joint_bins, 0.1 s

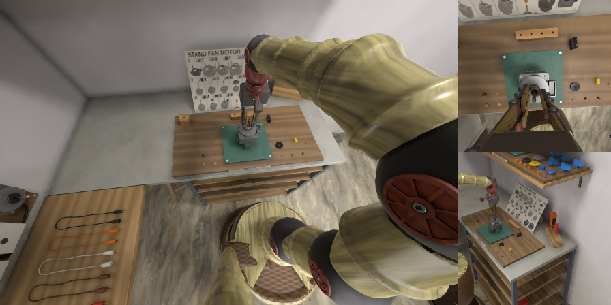R joints -16 -10 20 102 0 68 9, 456 125 171, 0 0 -100, 13 -99 0, 23. Torso joints 24. Camera 39 195 677, 47 2 -88, 3 -100 0

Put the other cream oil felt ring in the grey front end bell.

128 128 128 128 128 128 139 29 128
